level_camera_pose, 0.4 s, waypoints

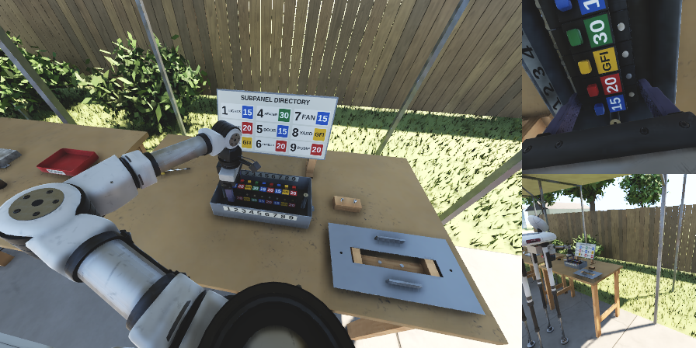R -93 521 439, 1 100 0, -16 0 -99, 88. Base. Head 10 46. Camera 585, 0 72 70, 100 0 0
R477630360501600500484500401088 B500500500 E500500

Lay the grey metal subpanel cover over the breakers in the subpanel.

R480618359501600500484500401088
